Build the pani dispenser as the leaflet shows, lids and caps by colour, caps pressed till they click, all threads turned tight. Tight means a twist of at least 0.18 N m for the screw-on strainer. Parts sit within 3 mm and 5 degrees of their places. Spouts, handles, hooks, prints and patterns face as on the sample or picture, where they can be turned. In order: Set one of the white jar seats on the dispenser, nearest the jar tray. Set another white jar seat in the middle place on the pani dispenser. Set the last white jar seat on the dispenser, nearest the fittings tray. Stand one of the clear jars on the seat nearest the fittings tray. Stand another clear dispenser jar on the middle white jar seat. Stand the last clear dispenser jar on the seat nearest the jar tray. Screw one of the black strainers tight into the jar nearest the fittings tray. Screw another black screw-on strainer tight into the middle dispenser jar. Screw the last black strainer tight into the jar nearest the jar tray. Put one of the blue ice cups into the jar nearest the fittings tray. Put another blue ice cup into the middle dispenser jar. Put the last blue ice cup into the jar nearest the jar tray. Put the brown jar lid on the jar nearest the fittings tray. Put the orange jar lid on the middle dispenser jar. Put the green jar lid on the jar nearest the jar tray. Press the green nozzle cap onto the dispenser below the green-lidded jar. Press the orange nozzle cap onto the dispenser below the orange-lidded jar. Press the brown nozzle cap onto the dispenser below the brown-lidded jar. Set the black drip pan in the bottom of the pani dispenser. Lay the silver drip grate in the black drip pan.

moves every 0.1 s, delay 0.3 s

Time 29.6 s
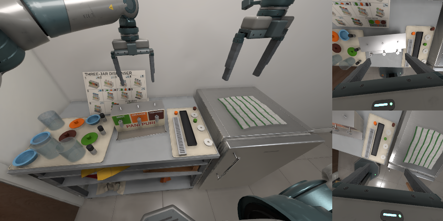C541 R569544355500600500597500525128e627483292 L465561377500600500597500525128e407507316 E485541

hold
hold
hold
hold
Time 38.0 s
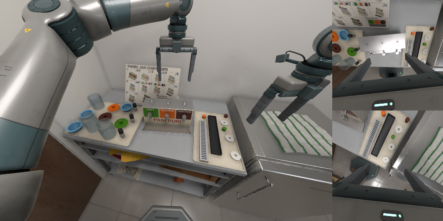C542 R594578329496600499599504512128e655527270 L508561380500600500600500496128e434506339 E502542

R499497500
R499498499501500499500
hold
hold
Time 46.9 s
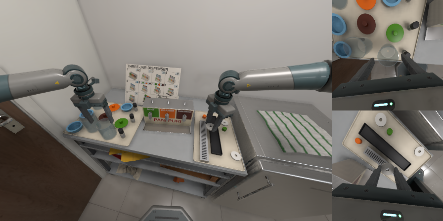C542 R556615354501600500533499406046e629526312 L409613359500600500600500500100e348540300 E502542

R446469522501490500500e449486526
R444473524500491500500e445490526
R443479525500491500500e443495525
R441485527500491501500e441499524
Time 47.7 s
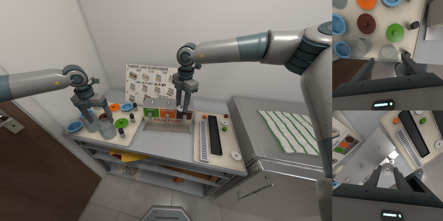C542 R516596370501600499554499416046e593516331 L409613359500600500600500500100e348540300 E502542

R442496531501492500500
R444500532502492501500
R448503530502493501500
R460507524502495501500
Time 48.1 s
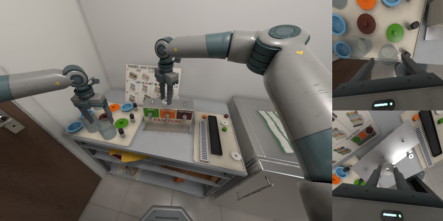C542 R495594382501600498563498422046e571518337 L409613359500600500600500500100e348540300 E502542

R474509516501496500500
R488507509
hold
hold
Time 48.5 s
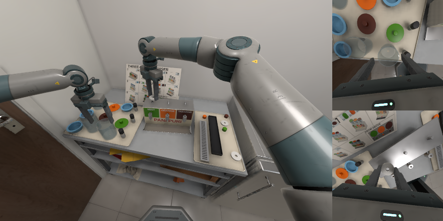C542 R478595392500600499569499427046e548524339 L410613359500600500600500500100e349540300 E502542

hold
hold
hold
hold
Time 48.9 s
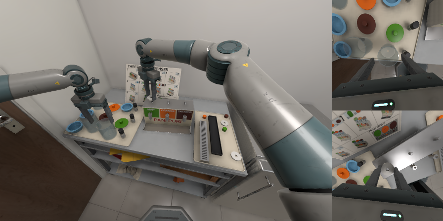C542 R476597393500600500570499428046e542527339 L410613359500600500600500500100e349540300 E502542

R502499498
hold
hold
hold
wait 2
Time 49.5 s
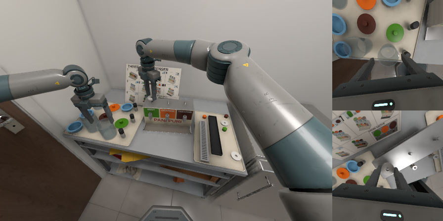C542 R476597393500600500570499428046e542527339 L410613359500600500600500500100e349540300 E502542

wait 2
R503500499
R503502499
R503505499
R502507498
R502509498
R501510498
R501511498
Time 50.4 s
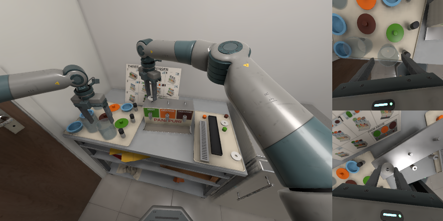C542 R477598393500600500570499428046e543527340 L410613359500600500600500500100e349540300 E502542

R501510499
R501510499501500501500
R501509499
hold
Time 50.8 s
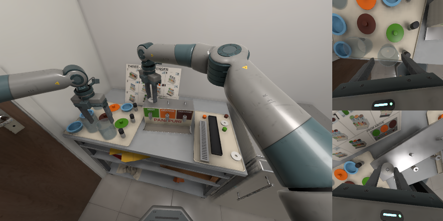C542 R477601393500600499570499428046e544529340 L410613359500600500600500500100e349540300 E502542

hold
hold
R501499498500500500514
hold
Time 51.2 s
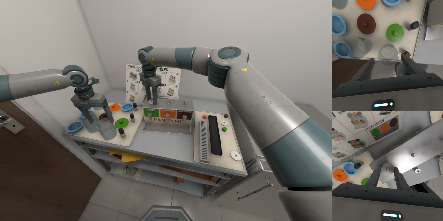C542 R477605393500600500570500428046e545531341 L410613359500600500600500500100e349540300 E502542

hold
R501499499
hold
hold
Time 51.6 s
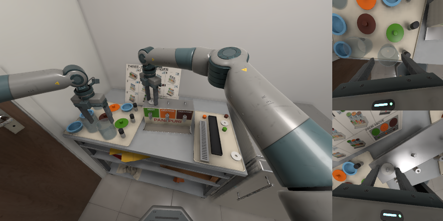C542 R477605393500600500570500428060e545531341 L410613359500600500600500500100e349540300 E502542

hold
R502490498
R506481498500501500500
R521470497500502500500e515481497
R538467495500504500500e532476497
R555472494500506500500
R564482493500507500500
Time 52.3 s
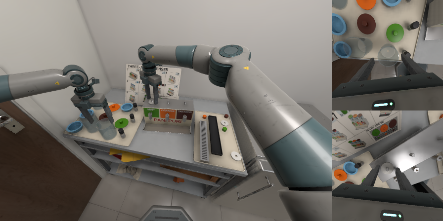C542 R478601393500600500569500428060e545530340 L410613359500600500600500500100e349540300 E502542

R569492493500507500500
R570497493500507500500
R570500492499507500500
R570501491499508500500e557498487
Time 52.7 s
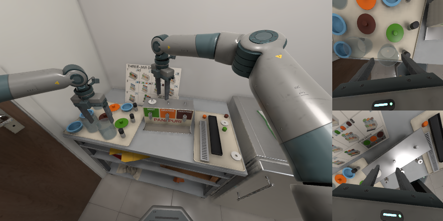C542 R496593391500600501564501423060e561521339 L410613359500600500600500500100e349540300 E502542

R570502491499508500500e556499484
R570504492499508499500e553501482
R569509492499507499500e551507482
R568515492500507499500e549510481
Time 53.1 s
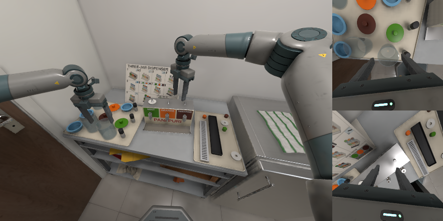C542 R520593389500600501557501418060e584519335 L409613359500600500600500500100e348540300 E502542

R565522493500507500500e546514481
R563529493500507500500e543517481
R560535493499507500500
R557539493500506500500
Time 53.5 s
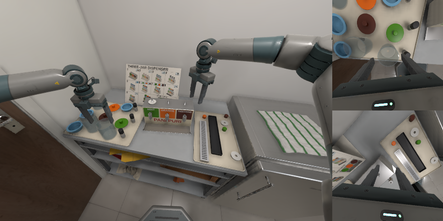C542 R544597386500600501549501413060e603520328 L409613359500600500600500500100e348540300 E502542

R556541494500506500500
R556541494500506500500
R556541494500506499500
R555541494500506499500e525523483
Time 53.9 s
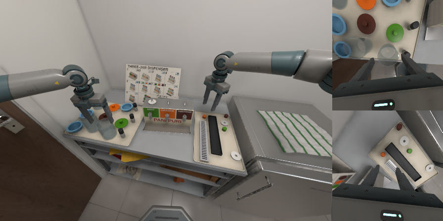C542 R565609384500600500542500409060e618527321 L409613359500600500600500500100e348540300 E502542

R553541494500505500500e522522484
R550540494500505500500e519521485
R539535495500504500500e512518491
R526526496e507514495
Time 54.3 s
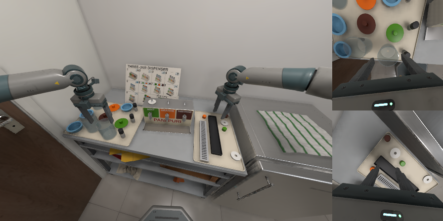C542 R584624382500600500535500406060e629536314 L409613359500600500600500500100e348540300 E502542

R512514498
R504505499501501499500
hold
hold
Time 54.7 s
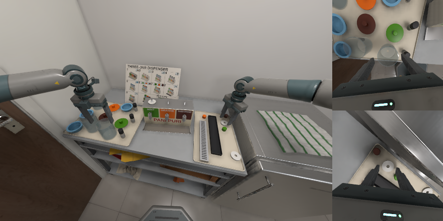C542 R597636381499600499531500405060e635542309 L409613359500600500600500500100e348540300 E502542

R500499499500500500500
hold
hold
hold
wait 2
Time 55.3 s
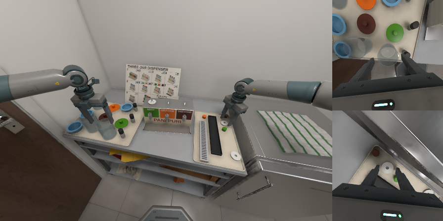C542 R598637381500600500531500405060e635543309 L409613359500600500600500500100e348540300 E502542

hold
R499499499
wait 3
R499503500
R499508500
R499511500
R500511499
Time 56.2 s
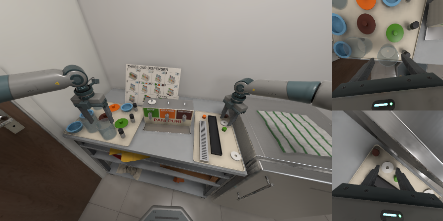C542 R598637381500600500531500405060e635543309 L409613359500600500600500500100e348540300 E502542

R500507499
hold
hold
R500499499500500500483
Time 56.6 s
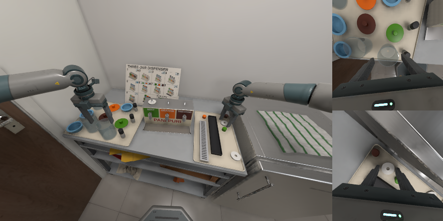C542 R597641381500600500531500405060e635545310 L409613359500600500600500500100e348540300 E502542

hold
hold
hold
hold
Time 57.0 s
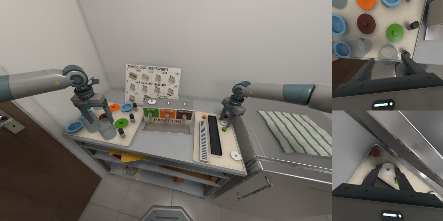C542 R597642381500600500531500405047e635545310 L409613359500600500600500500100e348540300 E502542

hold
R498491499
R494482500500499500500
R482470501500497500500
R469461502500496500500
R456458503500494500500
R449457504500493500500e475477519
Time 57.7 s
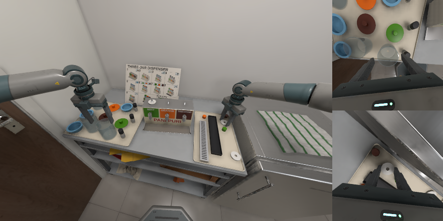C542 R596639381500600500531500405047e635544310 L409613359500600500600500500100e348540300 E502542

R446459504500493500500e471477521
R446459504500493500500e469477521
R446459504500493500500e468478520
R446460504500493501500
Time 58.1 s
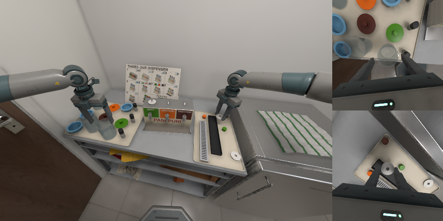C542 R583626383500600500537500407047e630537314 L409613359500600500600500500100e348540300 E502542

R446460504500492501500
R445461504500492500500
R444463505500492500500
R442468505500492500500
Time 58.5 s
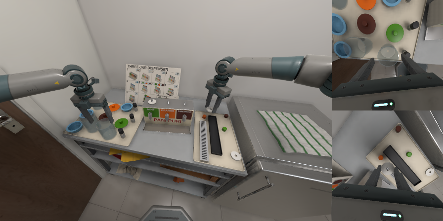C542 R564611385500600500545500411047e619528321 L409613359500600500600500500100e348540300 E502542

R439475505500492501500e451488520
R437482505500492500500e447491520
R435490505500491500500e444496520
R434497505500491500500e443502519
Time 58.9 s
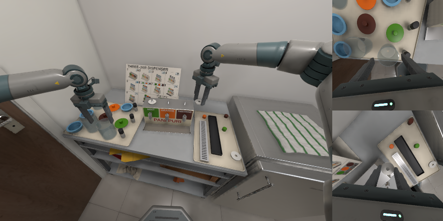C542 R544599387500600500553500415047e605522328 L409613359500600500600500500100e348540300 E502542

R436502505500491501500e444507517
R440504505501492501500e446508514
R452504503501493501500
R466503502
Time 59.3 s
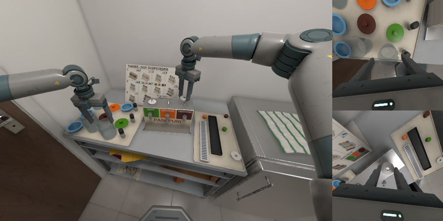C542 R522594389501600499562499422047e586520335 L409613359500600500600500500100e348540300 E502542

R483501500
R494500500501499500500
hold
hold
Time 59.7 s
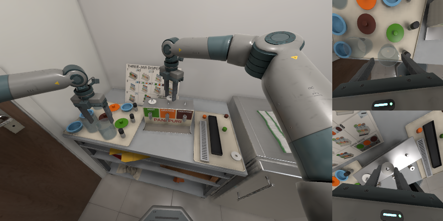C542 R503596391500600500569499427047e571522338 L410613359500600500600500500100e349540300 E502542

hold
hold
hold
R502499498
R503499498
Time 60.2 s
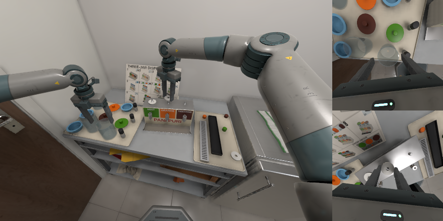C542 R501596391500600500569500428047e569522339 L410613359500600500600500500100e349540300 E502542

hold
hold
hold
hold
hold
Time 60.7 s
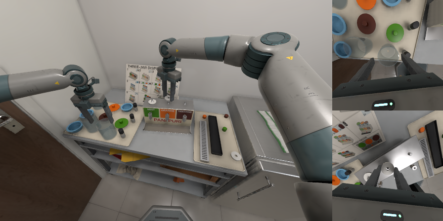C542 R502596391500600500569500428047e569522339 L410613359500600500600500500100e348540300 E502542

hold
R500500498500500501500
R500502497
R500505497
R501508498
R501510499
R501511499
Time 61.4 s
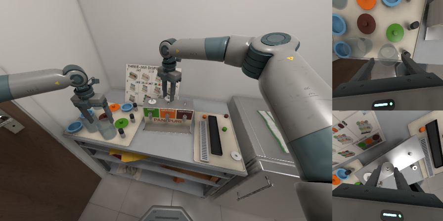C542 R501597391500600500569500428047e569522339 L410613359500600500600500500100e348540300 E502542

R501511499
R501511499
R501510499
R501509498
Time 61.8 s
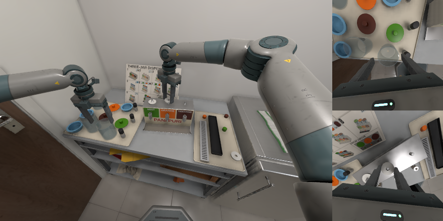C542 R501601390500600500569500428047e570524339 L410613359500600500600500500100e348540300 E502542

hold
hold
R500500499
hold
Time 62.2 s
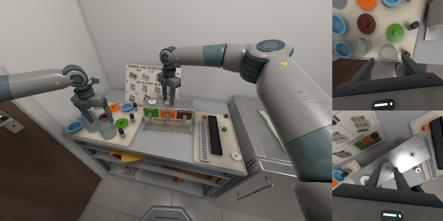C542 R502604390500600500569500428047e570526340 L410613359500600500600500500100e348540300 E502542

hold
R501499499
hold
R501499499500500500513
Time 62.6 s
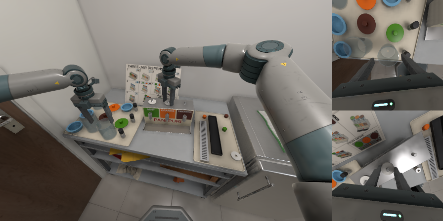C542 R501605391500600500569500428047e570527340 L410613359500600500600500500100e348540300 E502542

hold
hold
hold
hold
hold
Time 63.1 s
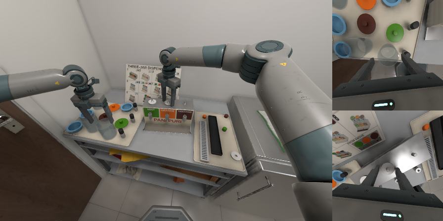C542 R501605391500600500569500428060e570527340 L410613359500600500600500500100e348540300 E502542

R502491498
R505482495500501500500
R515471486500503500500
R527467476500506500500
R541476465500509500500e547478484
R549490458500511500500e555483481
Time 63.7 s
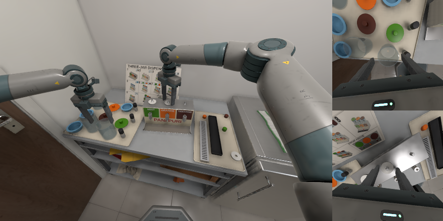C542 R502601390500600500569500427060e570525339 L410613359500600500600500500100e349540300 E502542

R552503455499512500500e559491479
R552509455499512500500e557496478
R552513455499513500500e556500476
R552518456499513500500e554504475
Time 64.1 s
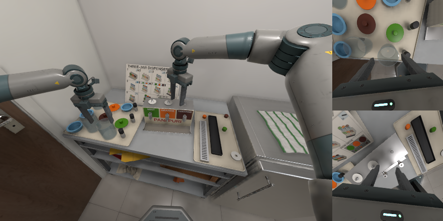C542 R516594378500600501561501420060e585517334 L410613359500600500600500500100e348540300 E502542

R551523457499513500500e552508474
R550527459499513500500
R549530460499514500500
R549531461499514500500
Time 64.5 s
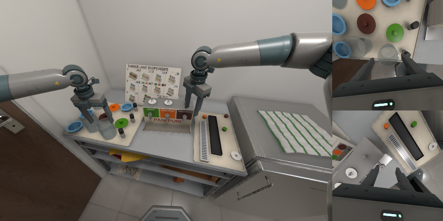C542 R533599363500600501547501412060e606516325 L409613359500600500600500500100e348540300 E502542

R549531461499515500500
R549531462499515500500e544519466
R550531463499516500500e541520464
R550531464500517500500e541521460
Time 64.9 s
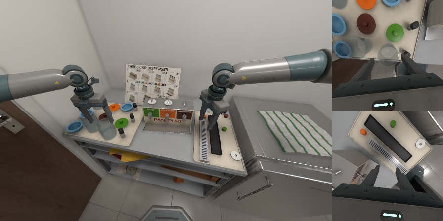C542 R550610349500600500532501405060e623521315 L409613359500600500600500500100e348540300 E502542

R551531465500519500500
R551531466500520500500
R551532468499521499500
R547531472499521499500
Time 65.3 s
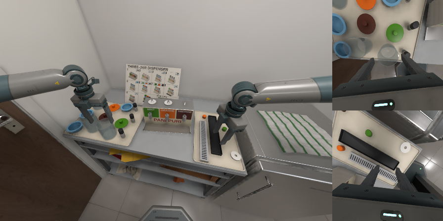C542 R568622336499600500512500401060e639528302 L409613359500600500600500500100e348540300 E502542

R537527480500517499500e522530463
R525521487500512500500
R513512493
hold
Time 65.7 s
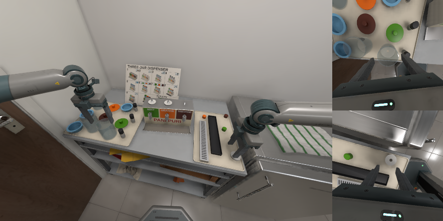C541 R585633326499600500487500401060e652538284 L409613359500600500600500500100e348540300 E502542

R501500499500501499500
hold
hold
hold
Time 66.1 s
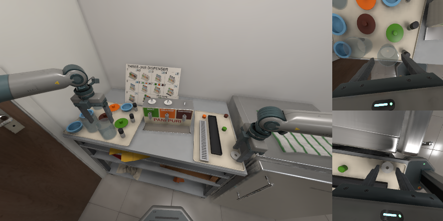C541 R589637323499600500479500402060e656544276 L409613360500600500600500500100e348540300 E502542

hold
hold
R499499500
R498499500
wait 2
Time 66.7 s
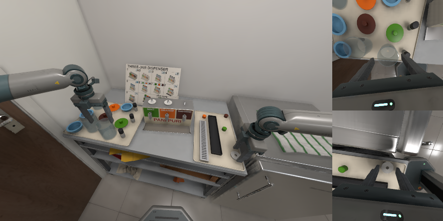C541 R589637323500600500479500402060e656544277 L409613360500600500600500500100e348540300 E502542

hold
hold
R500500499
hold
hold
R500499499
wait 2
R501504499
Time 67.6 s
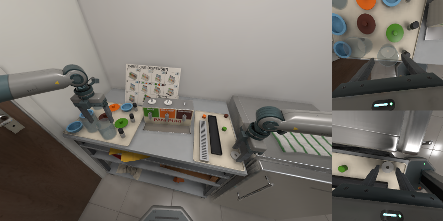C542 R589637324500600500479500402060e656544278 L409613360500600500600500500100e348540300 E502542

R502508499
R502511499
R501510499
R500507499
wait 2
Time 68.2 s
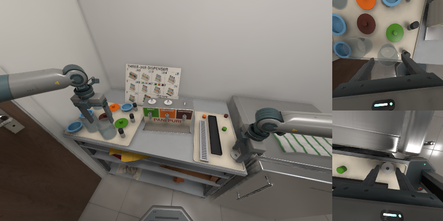C541 R590639324500600500479500402060e656545278 L409613360500600500600500500100e348540300 E502542

R500499499500500500483
hold
hold
hold
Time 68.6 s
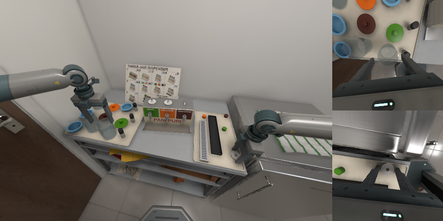C542 R590641324500600500479500402060e656546278 L409613360500600500600500500100e348540300 E502542

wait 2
R500491499
R499481500500499500500
R494465505501497500500
R487454512500495500500e494478511
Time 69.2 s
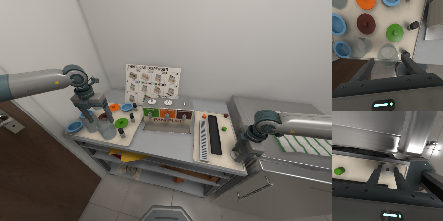C542 R590641324500600500479500402046e656546278 L409613360500600500600500500100e348540300 E502542

R477453523500490500500e484472528
R467457532500486500500e475471542
R461463538500483500500e467472550
R458465540500482500500e464474550
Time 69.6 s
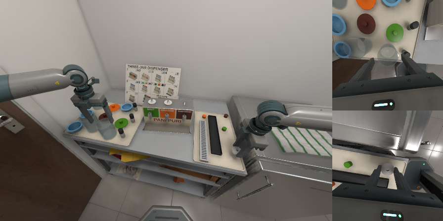C541 R587629326500600500483500401046e655542278 L409613360500600500600500500100e348540300 E502542

R458466541500481500500e463476547
R458466541501481500500e461478544
R458466541501482500500e460479541
R459466541501482500500e459481538
